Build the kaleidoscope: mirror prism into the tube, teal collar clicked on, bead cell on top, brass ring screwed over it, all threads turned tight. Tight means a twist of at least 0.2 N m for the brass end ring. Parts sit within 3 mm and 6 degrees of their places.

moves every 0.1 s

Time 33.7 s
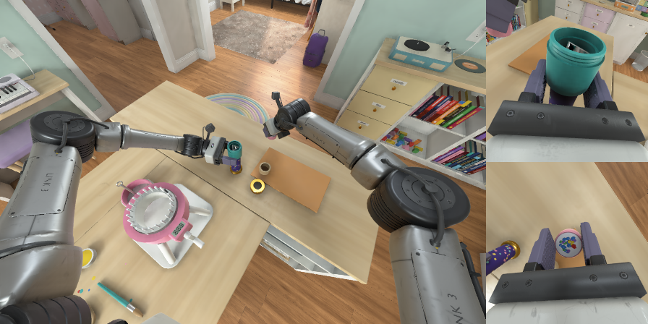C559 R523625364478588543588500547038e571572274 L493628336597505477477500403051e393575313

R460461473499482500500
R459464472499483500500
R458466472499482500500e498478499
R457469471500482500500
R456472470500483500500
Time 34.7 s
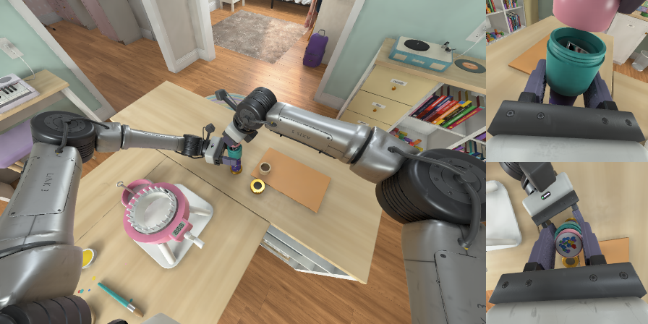C559 R487607339461588527555499583038e567559274 L493628336597505477477500403051e393576313

R498506498
hold
hold
R501503500
R502506500
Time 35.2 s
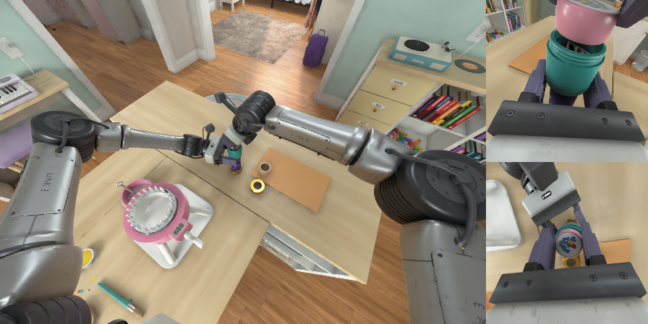C559 R487608339461588527555499583038e567560274 L493628336597505477477500403051e393576313

R502507500
R501506500
hold
hold
hold
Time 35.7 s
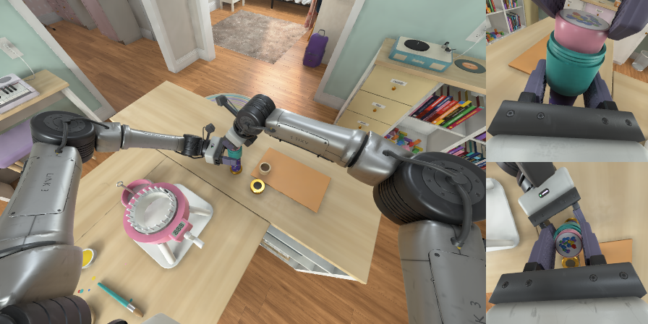C559 R487610339461588527555499583038e568561274 L493628336597505477477500403051e393576313

R500503500
R500505500500500500516
hold
R500501500
hold
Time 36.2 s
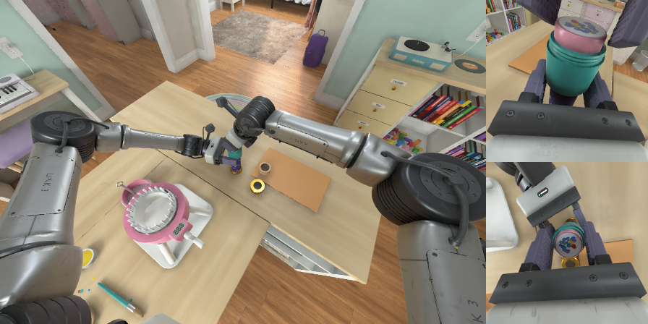C559 R487611339461588527555499583050e568562274 L493628336597505477477500403051e393576313

hold
hold
R500498499
R504488496500498499500
R509479493500495497500
R517483486502489493500
